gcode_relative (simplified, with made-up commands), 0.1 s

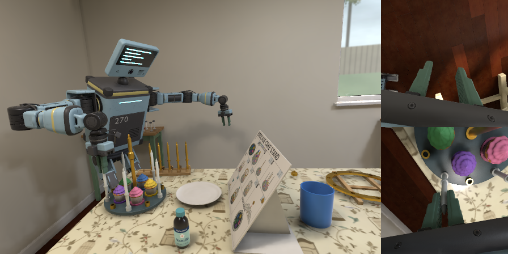R 458 -390 159, -1 0 -100, 98 21 -1, 10. L 448 708 152, 8 9 -99, 100 -1 8, 40. Base. Camera 1247 -778 470, -61 77 -19, 79 61 -6

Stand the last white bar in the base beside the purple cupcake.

T1 G91 G1 X0.0 Y0.0 Z0.0 A0.0 B0.0 C0.0 S26.3
